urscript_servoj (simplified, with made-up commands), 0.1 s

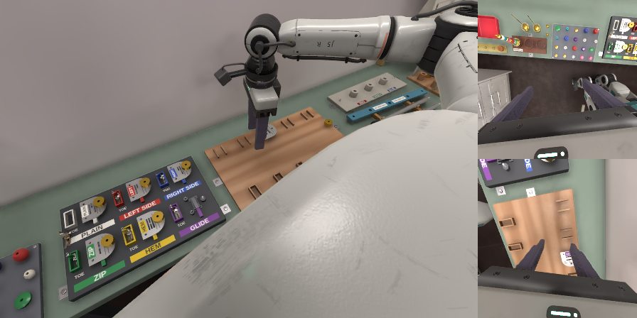R joints 74 72 -82 105 -96 85 -26, 421 -380 53, -1 0 -100, 86 -51 -1, 66. L joints 0 120 14 105 122 -94 20, 357 421 304, 0 0 -100, 0 -100 0, 128. Torso joints 358. Base. Head -42 52. Camera 125 -50 510, 46 -41 -79, -67 -74 0
right: servoj([1.2881, 1.2485, -1.4257, 1.8351, -1.6829, 1.4797, -0.4469])
right: rq_move(123)
left: servoj([-0.0081, 2.0892, 0.2503, 1.8326, 2.1346, -1.6408, 0.3538])
left: rq_move(0)
set_torso([0.358])
set_base([0.000, 0.000, 0.0000])
set_head([-0.7350, 0.9094])

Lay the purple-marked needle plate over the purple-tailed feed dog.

right: servoj([1.2909, 1.2693, -1.4470, 1.6955, -1.6747, 1.4408, -0.8569])
left: servoj([-0.0089, 2.0901, 0.2506, 1.8325, 2.1345, -1.6408, 0.3537])
set_base([0.000, 0.000, 0.0002])
